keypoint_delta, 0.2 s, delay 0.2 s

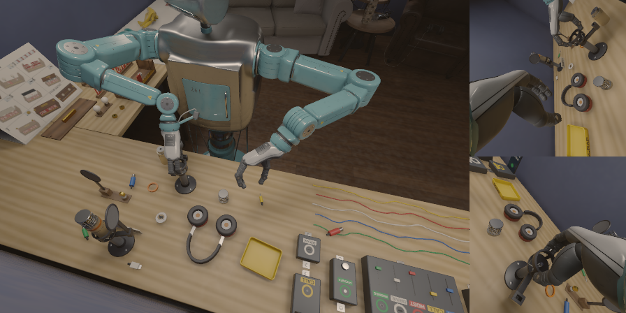R -199 671 461, 1 100 0, -2 0 -100, 51, tips 15 13 124, 22 78 125, 3 79 126. L 56 592 344, -8 92 -39, 97 16 20, 42, tips 15 -18 125, 21 -75 126, 4 -76 125. Base. Camera 823, 0 80 60, 100 0 0

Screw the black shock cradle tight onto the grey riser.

R499500498541500464457500534t502515498i499491499m500493499 L500500500t500500500i500500500m500500500 B500500500
